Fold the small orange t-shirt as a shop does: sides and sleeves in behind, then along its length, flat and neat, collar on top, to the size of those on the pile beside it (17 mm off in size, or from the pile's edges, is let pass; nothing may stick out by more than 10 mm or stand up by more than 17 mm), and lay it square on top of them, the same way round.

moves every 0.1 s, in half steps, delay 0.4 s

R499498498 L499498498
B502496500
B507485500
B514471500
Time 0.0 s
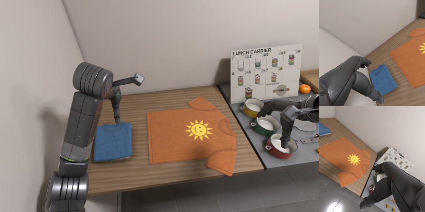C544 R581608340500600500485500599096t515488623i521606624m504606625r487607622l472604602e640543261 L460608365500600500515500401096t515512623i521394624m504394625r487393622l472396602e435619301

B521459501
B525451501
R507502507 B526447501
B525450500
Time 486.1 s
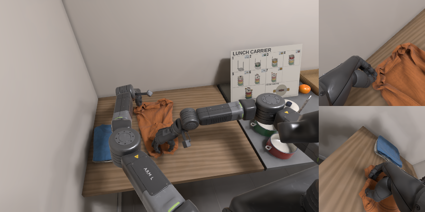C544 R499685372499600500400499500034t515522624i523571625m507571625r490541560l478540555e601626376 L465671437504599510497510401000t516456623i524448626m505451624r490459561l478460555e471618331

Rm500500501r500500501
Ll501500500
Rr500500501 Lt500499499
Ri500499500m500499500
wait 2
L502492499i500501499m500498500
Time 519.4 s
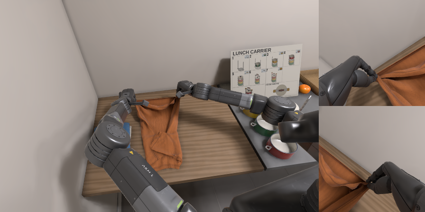C544 R522666448476593529472464589000t514540625i524547625m502548625r490543556l478542551e613631378 L458665437504590544507544410000t515457625i523454624m509447627r490457556l478458551e463600323

R508492497 L487492498
R508494497 L494494499500502500500
L499496498
hold
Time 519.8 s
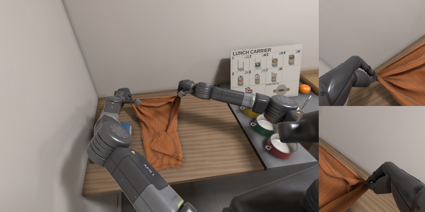C544 R523664448476592531472463589000t514540625i524547625m502548625r490543556l478542551e615630379 L453664437509591541502541409000t514457625i523454624m509447627r490457556l478458551e464602324

hold
hold
hold
L502496496
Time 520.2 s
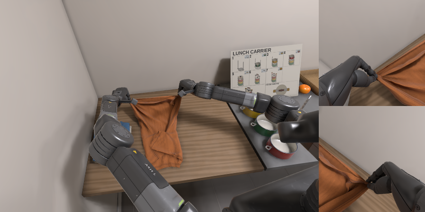C544 R524663447476592531472463589000t514540625i524547625m502548625r490543556l478542551e616630379 L451663437511591540500540408000t514457625i523454624m509447627r490457556l478458551e464603325

R506498494 L505496492 B502501500
R508498490 L507496489 B504502500
R512498485 L510498486 B507503499
R513498483 L513500483 B509504499
R518498480 L515498479 B511505499
R519498477 L516496473 B513505500
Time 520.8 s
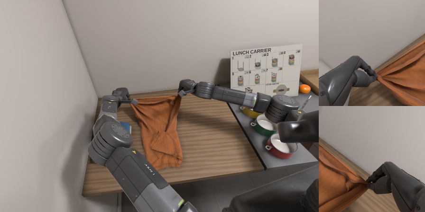C544 R524663447476592531472463589000t514540625i524547625m502548625r490543556l478542551e616630379 L452663436511591540500540409000t514457625i523454624m509447627r490457556l478458551e464603325

R519496474500498500500e529498501 L518494472 B514506499
R523496472e529498501 L522496470 B514506499
R523498472e531500500 L522498470 B514506499
R523498472e527504498 L521496469 B514506499
